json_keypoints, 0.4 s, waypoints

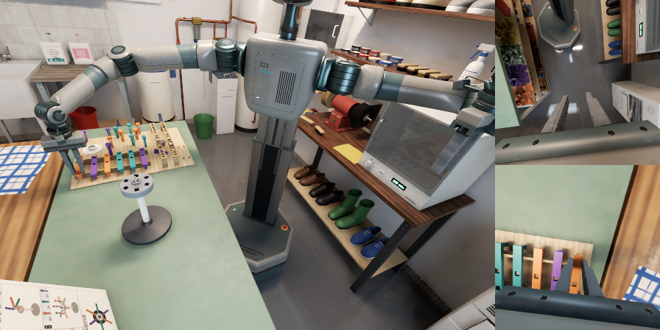R 571 -673 941, 0 0 -100, 74 -67 0, 21. L 362 552 1273, -1 1 -100, -70 71 1, 44. Base. Camera 1021 192 1595, -76 -23 -60, -36 93 10
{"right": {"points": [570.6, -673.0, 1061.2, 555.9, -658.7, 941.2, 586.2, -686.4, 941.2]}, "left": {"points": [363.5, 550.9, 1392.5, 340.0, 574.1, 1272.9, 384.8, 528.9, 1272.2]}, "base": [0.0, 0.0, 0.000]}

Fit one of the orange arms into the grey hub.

{"right": {"points": [600.7, -536.8, 1159.5, 585.4, -531.2, 1039.5, 616.0, -542.9, 1039.5]}, "left": {"points": [362.9, 551.2, 1392.6, 339.4, 574.4, 1272.9, 384.3, 529.3, 1272.3]}}
